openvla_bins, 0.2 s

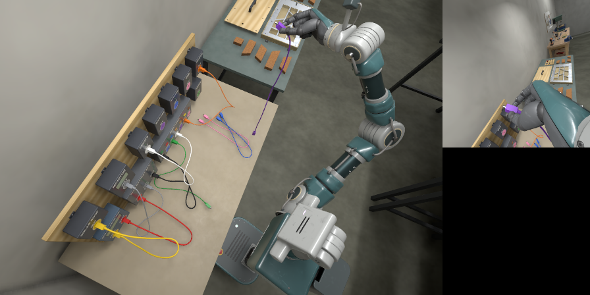R 188 -357 666, -89 -1 46, 22 -89 40, 2, tips 16 35 124, 17 59 125, 7 45 63, -11 44 55, -23 42 51. Base. Camera 1211, 9 -39 -91

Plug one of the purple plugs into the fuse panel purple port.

128 128 128 128 128 128 0 128 128 128 128 128 128 128 128 128 128 128 128 128 128 128 128 128 128
